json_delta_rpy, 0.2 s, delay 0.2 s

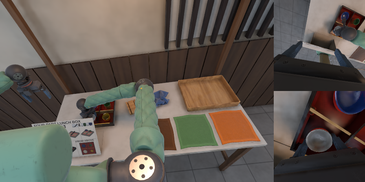R 705 132 831, 0 1 -100, 60 -80 -1, 77. L 655 322 1230, 0 0 -100, 0 -100 0, 110. Base. Camera -28 -251 1878, 67 -3 -74, -16 -98 -10

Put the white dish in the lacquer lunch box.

{"right": {"position": {"x": -0.2, "y": 0.0, "z": 1.7}, "grip": 0.66}, "left": {"position": {"x": -0.3, "y": -0.2, "z": 0.2}}}
